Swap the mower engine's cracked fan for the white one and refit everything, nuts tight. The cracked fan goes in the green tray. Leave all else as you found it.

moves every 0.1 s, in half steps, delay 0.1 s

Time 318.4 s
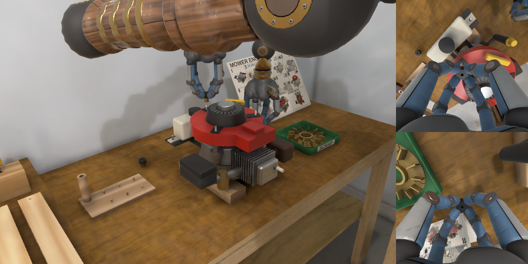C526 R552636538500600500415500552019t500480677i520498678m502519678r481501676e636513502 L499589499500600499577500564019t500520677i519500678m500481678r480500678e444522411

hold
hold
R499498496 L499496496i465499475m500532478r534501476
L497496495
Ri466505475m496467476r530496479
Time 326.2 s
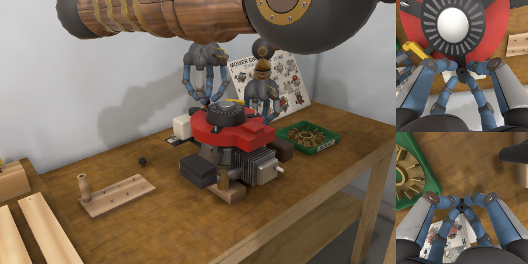C526 R552636538500600500415500552020t500480677i520500677m500520678r480499677e636513502 L499592499499600500482499402034t500527679i527500679m500473679r473500679e443514411

L500496498502408500500e503508503
L498498498500408498500
L498500498500408498500e503508503
L499500496500408500500
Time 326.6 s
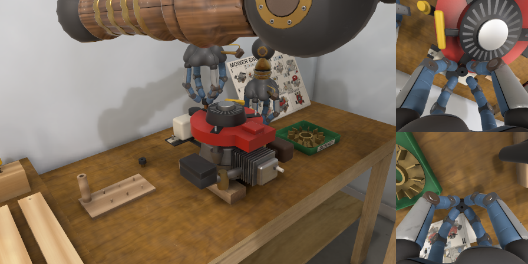C526 R552636538500600500415500552020t500480677i520500677m500520678r480499677e636514502 L499592499500600500550500413034t500527679i527500679m500473679r473500679e443516411

L501496496500410500500
L500498498500410500500e505512503
L498498498500408500500
L501498496500408500500e505512503
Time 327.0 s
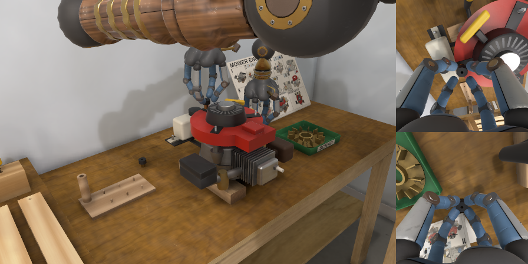C526 R552636538500600500415500552020t500480677i520500677m500520678r480499677e636514502 L499592499500600499594500467034t500527679i527500679m500473679r473500679e443517411

L501500496500408500500
L498506498502410500500e505516503
L498514498502416500500t500497500i497500500m500503500r503500500
L498508498500450500500t500491500i492500500m500508500r508500500e505512503
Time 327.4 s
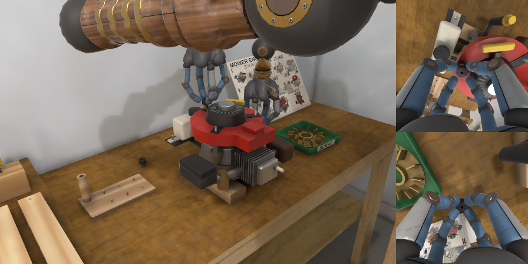C526 R552636538500600500415500552020t500480677i520500677m500520678r480499677e636514502 L499593499500600500593500536034t500527679i527500679m500473679r473500679e443520411

L501502496500492500500t500495500i496500500m500503500r503500500e505502505
L501498496500538500500t500492496i489500495m500512495r511500495e503494505
L501498496500576500500t500486491i480500488m500520487r521500487
L498498498500590500500t500481488i474500483m500527482r527500483e503490505
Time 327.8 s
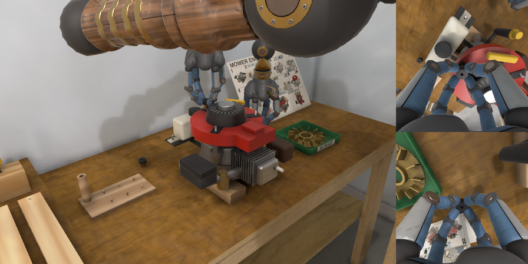C526 R552636538500600500415500552020t500480677i520500677m500520678r480499677e636514502 L499594499500600499589500545023t500521679i521500678m500479679r478500678e444521411

L498496498500592500500t500480487i472501481m500529480r529500481
L498494498502592500500t500478486i470501479m500531479r531500479e503492505
L498494498502592500500t500477485i468501478m500533477r533499477
L498494498500592500500e505488507
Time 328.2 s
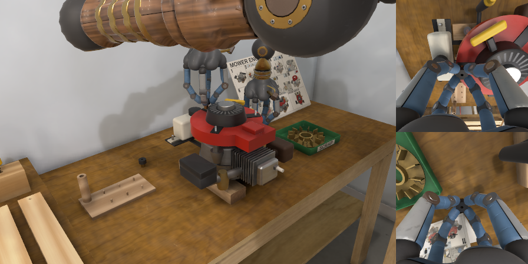C526 R552636538500600500415500553020t500480677i520500677m500520678r480499677e636513502 L499595499500600500595500468019t500520677i519500677m500481677r480500677e443518411

L498494498500592500500
L498494498500592500500e503490505
L498494498500592500500
L498494498500592500500e503490505
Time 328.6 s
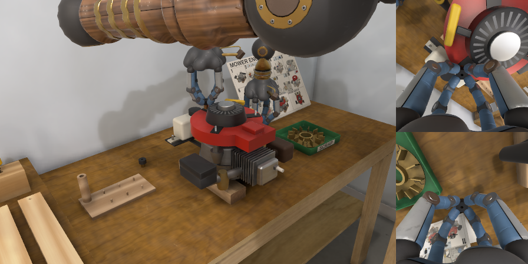C526 R552636538500600500415500552020t500480677i520500677m500520678r480499677e636514502 L499595499500600500558500419019t500519677i519500677m500481677r481500677e443516411

L498494498500592500500
L498494498500592500500e505496505
L498494498500592500500
L498494498502592500500e503492505
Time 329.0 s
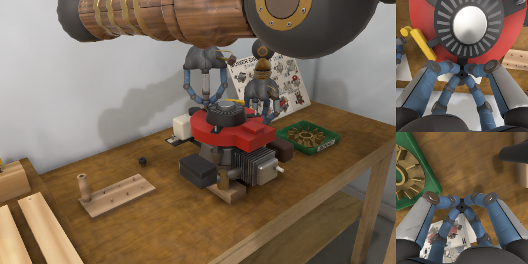C526 R552636538500600500415500553020t500480677i520500677m500520678r480499677e636514502 L499595499500600499491499400019t500519677i519500677m501481677r481500677e443515411

L498494498502592500500
L498494498500592500500e505496505
L498494498500592500500
L498494498500592500500e503492505
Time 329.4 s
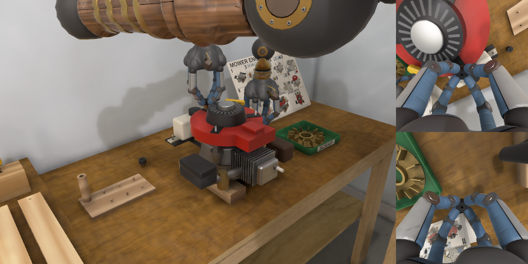C526 R552636538500600500415500553020t500480677i520500677m500520678r480499677e636513502 L499595499500600500428500431019t500519677i520500677m501481677r481500677e443513411

L498494498500592500500
L498494498500592500500e505498505
Rm500465474r529497481 L498494498500592500500
R499498496 L498496498502592500500i468500478r532501478e503498503
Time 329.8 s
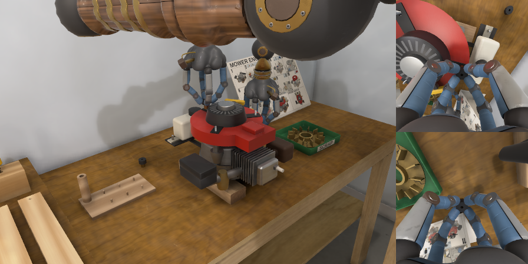C526 R552635538500600500415500553020t500480677i520500677m500520678r480499677e636514502 L499595499500600500400500495019t500519677i520500677m501480677r481500677e443512412

L498494498502592500500
L498494498500592500500e505498505
L498494498500592500500e502494502
L498494498500592500500
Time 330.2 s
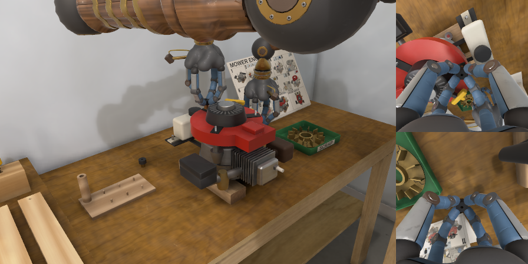C526 R552636538500600500415500552019t500480677i520500677m500519678r480500677e636513502 L499595499500600500421500561019t500519677i519500677m500480677r481500677e443511412

L498494498500592500500e505500505
L498494498502592500500
L498494498502592500500e505498505
L498494498500592500500
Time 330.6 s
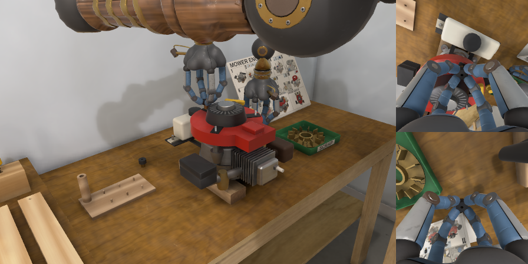C526 R552635538500600500415500552019t500480677i520500677m500519678r480500677e636513502 L499595499500600500480500598019t500519677i519499677m500480677r480500677e443511412

L500496498500586500500e507496508
L500494498500552500500
L498494498500518500500
Lt500480487i471501481m501530480r530499480
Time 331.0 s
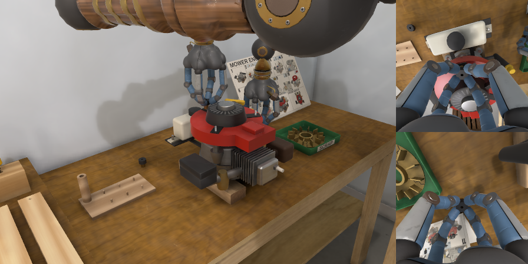C526 R551636538500600500415500552019t500480677i520500677m500519678r480500677e636514502 L499595499500600499537500593019t500519677i519499677m500481677r480500677e443510412

Lt500479486i470502480m501531479r531499479
Lt500483489i476501484m501525484r525499484
L498494498502498500500t500494497i491500496m500509496r509500496
L498492498502490500500t500501500i500499500m499500500r500501500
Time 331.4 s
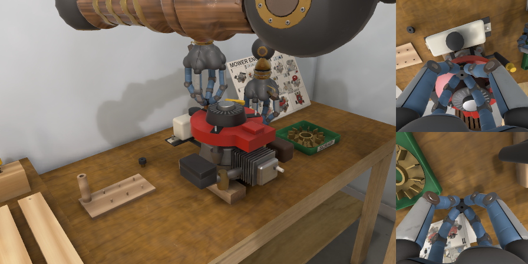C526 R552636538500600500415500552019t500480677i520500677m500519678r480500677e636513502 L499595499500600499539500592020t500519677i519500677m500480677r480500677e443510412

L498486498500458500500t500501500i501500500m500499500r499500500
L500482498500424500500t500501499i501500499m500499499r499500499e503498503
L501486496500408500500t500502499i502500499m500499499r499501499e505496505
L501494496500406500500m499498499r498501499e505502505
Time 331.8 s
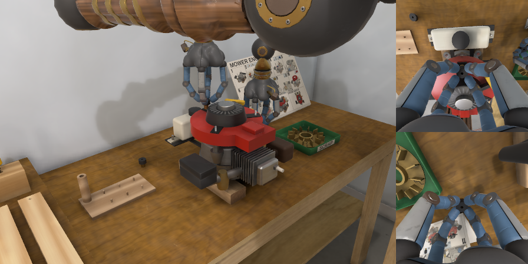C526 R551636538500600500415500552019t500480677i520500677m500519678r480500677e636513502 L499593499500600500509500600024t500521677i521500677m500478678r478500678e443509412

L501500496500408500500t500504501i504500501m500496501r497500501
L498500498500408500500i504500501m500496501r496500501e505508505
L498500498500408500500t500503502i504500502
Rt501522486m498465474 L501498496500408500500t500502501m500498501r498500501e505504505
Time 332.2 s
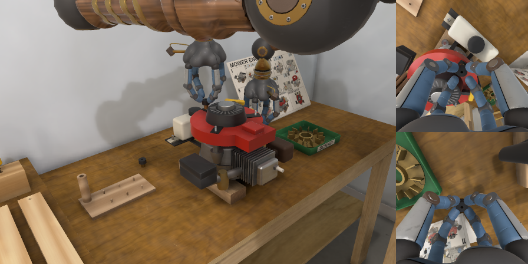C526 R551636538500600500415500552019t500480677i520500677m500519678r480500677e636513502 L499592499500600500441500581030t500525678i524500677m500475678r475500678e443509412

L501498496500408500500r499500501
L499498496500410500500m500499501e505508505
L499498496500410500500
L500498498500408500500e503504503
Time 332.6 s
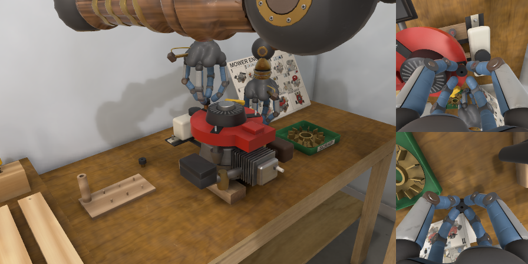C526 R552636538500600500415500552019t500480677i520500677m500519678r480499677e636513502 L499592499500600500403500523034t500527679i527500679m500473679r473500679e443510411

L500500498500408500500
L500498498500408500500e503506503
L501498496500408500500
L499498496500408500500e503504503
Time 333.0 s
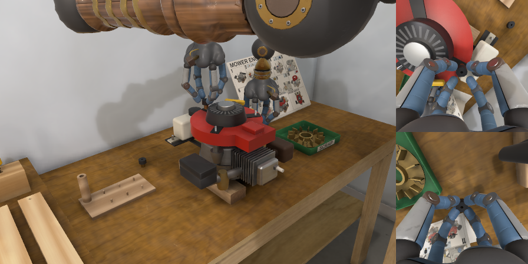C526 R551636538500600500415500552019t500480677i520500677m500519678r480499677e636514502 L499592499500600500411500454035t500527679i527500679m500473679r473500679e443511412

L500498498500408500500
L500498498500408500500
L501500496500408500500e503508503
L498498498500408500500
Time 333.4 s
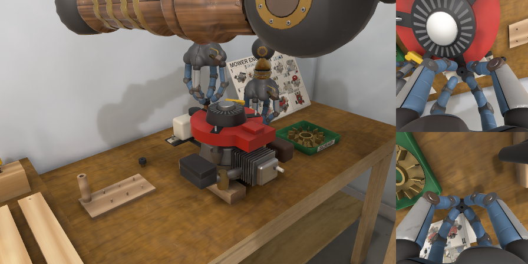C526 R552636538500600500415500552019t500480677i520500677m500519678r480499677e636514502 L499592499499600500463499407035t500527679i527500679m500473679r473500679e443512412

L498496498500408500500
L500498498502408500500e503506503
L498500498502408500500
L499498496500410498500e502508500
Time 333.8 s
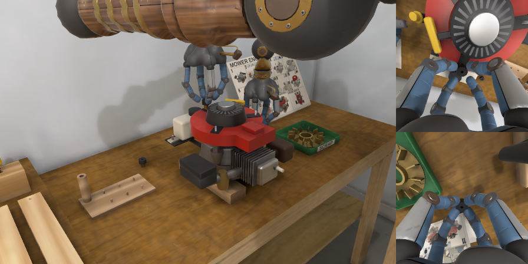C526 R551636538500600500415500553019t500480677i520500677m500519678r480499677e636514502 L499592499499600500533500406035t500527679i527500679m500473679r473500679e443513412

L499498496500410498500
L498498498500408500500
L500500498500408500500e507512506
L500498498500408500500
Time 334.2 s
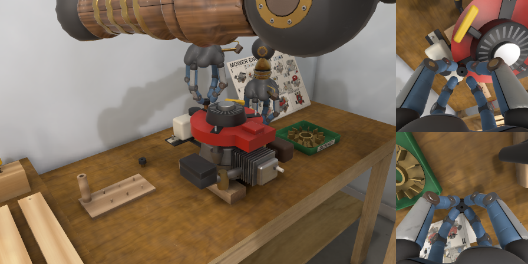C526 R552636538500600500415500552019t500480677i520500677m500519678r480499677e636514502 L499592499500600499587500450035t500527679i527500679m500473679r473500679e443515411

L501498496500408500500e503508503
L499500496500408500500
L498506498502408500500e503510503
L498512498502414500500t500497500i498500500m500503500r503500500
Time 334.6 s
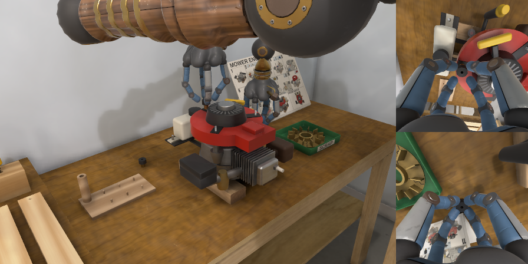C526 R552636538500600500415500552019t500480677i520500677m500519678r480499677e636514502 L499592499500600499598500519035t500527679i527500679m500473679r473500679e443516411

L499508496500450500500t500492500i492500500m500509500r509500500
L501502496500492500500t500495500i497500500m500504499r503500499
L500500498500538500500t500493497i488500495m500512495r511500495
L500500498500576500500t500487492i480500488m500520488r521500487e505496505
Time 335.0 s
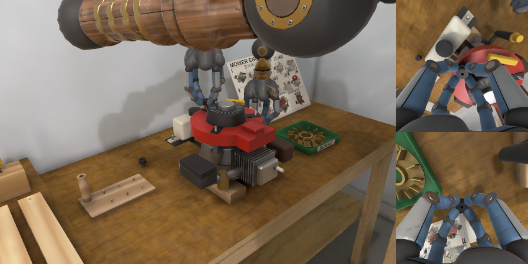C526 R551636538500600500415500552019t500480677i520500677m500519678r480499677e636514502 L499594499500600500584500555024t500522679i522500679m500478679r478500679e443518411

L501498496500592500500t500482488i474500483m500527483r528500482
L501498496500592500500t500481487i472501481m501529480r530499480e503488505
L499496496500592500500t500479486i470501479m501531478r532499478
L499496496500592500500t500478486i468501478m501533477r534499477
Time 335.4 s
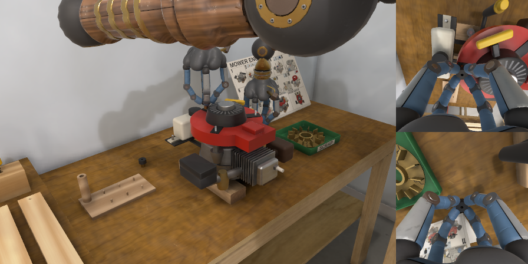C526 R551636538500600500415500552019t500480677i520500677m500519678r480499677e636514502 L499595499500600499600500494020t500520677i519499677m500481677r480501677e443516411

L499496496500592500500r533499477e505496505
L498496498500592500500
L498496498500592500500e503490505
L498496498500592500500
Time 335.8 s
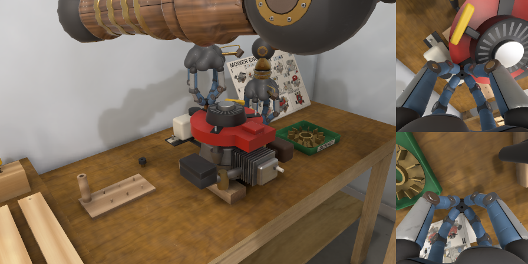C526 R552635538500600500415500553019t500480677i520500677m500519678r480499677e636513502 L499595499500600499571500430019t500520677i519500677m500481677r480501677e443515412

L498496498500592500500e503498503
L498496498500592500500
L499496496500592500500e503494505
L498496498500592500500
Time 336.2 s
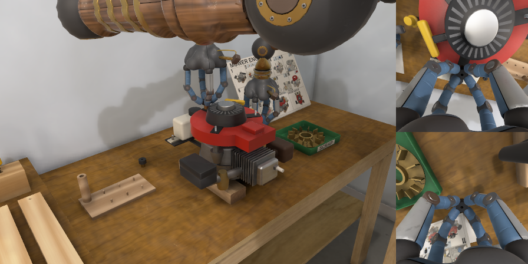C526 R552635538500600500415500552019t500480677i520500677m500519678r480499677e636513502 L499595499499600500508500400019t500520677i519500677m500481677r480501677e443514412

L498496498500592500500e505496505
L498496498500592500500
L498496498500592500500e505496505
L498496498500592500500
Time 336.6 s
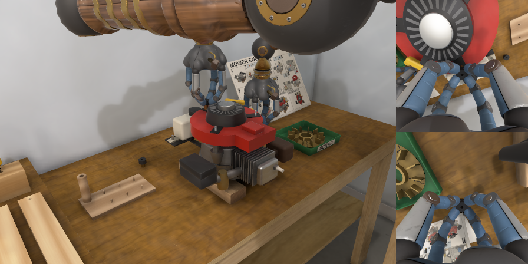C526 R552635538500600500415500552019t500480677i520500677m500519678r480499677e636513502 L499595499500600500441500419019t500520677i519500677m500481677r480501677e443512412

L498496498502592500500e502498502
L498496498502592500500
L498496498500592500500e505498505
L498496498500592500500
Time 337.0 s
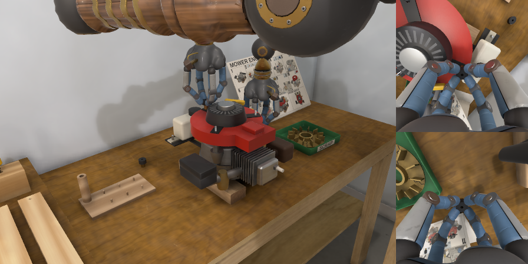C526 R551636538500600500415500552019t500480677i520500677m500519678r480499677e636514502 L499595499500600500403500477019t500520677i519500677m500481677r480501677e443512411

L498496498500592500500e505498505
L498496498500592500500
L498496498502592500500e502496502
L498496498502592500500
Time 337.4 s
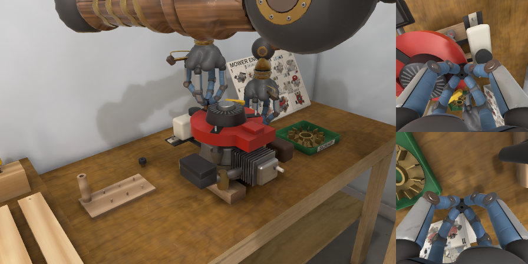C526 R552636538500600500415500552019t500480677i520500677m500519678r480499677e636513502 L499595499500600500412500547019t500520677i519500677m500481677r480500677e443511412

L498496498500592500500e505500505
L500496498500592500500
L500496498500592500500i468502477m501532478r533498477e503498503
L500496498502592500500
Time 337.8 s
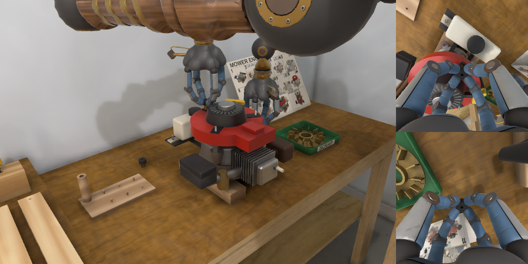C526 R551635538500600500415500552019t500480677i520500677m500519678r480499677e636513502 L499595499500600500463500593019t500520677i519500677m500481677r480501677e443510412

L500496498502592500500e507498508
L498496498500586500500
L498496498500552500500
L500496498500518500500
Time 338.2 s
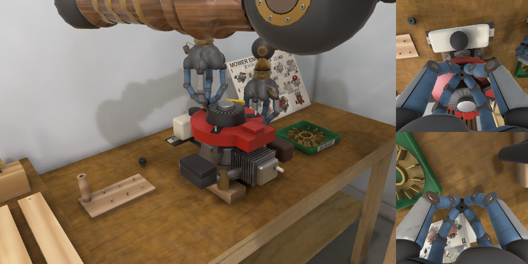C526 R551635538500600500415500552019t500480677i520500677m500519678r480499677e636513502 L499595499500600500531500595019t500520677i519500677m500481677r480500677e443509412

Lt500480488i471502480m500529481r530498480
Lt500484491i476502485m500524486r525498485
Lt500487493i480501488m500520489r520499489
L500494498502498500500t500495498i493500497m500507497r507500497
